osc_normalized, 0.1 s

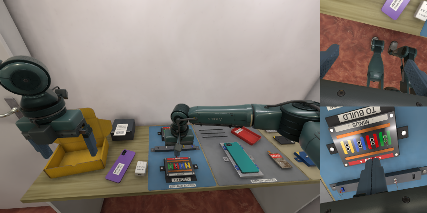R 475 -99 75, 1 0 -100, -1 100 0, 0. L 352 222 258, 0 0 -100, 0 -100 0, 110. Base. Camera 119 -5 534, 85 -5 -52, -6 -100 0

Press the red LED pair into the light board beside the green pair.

[-0.045, 0.006, -0.043, 0.000, 0.000, 0.000, 1.00, 0.000, 0.000, 0.000, 0.000, 0.000, 0.000, -1.00, 0.000, 0.000, 0.000]
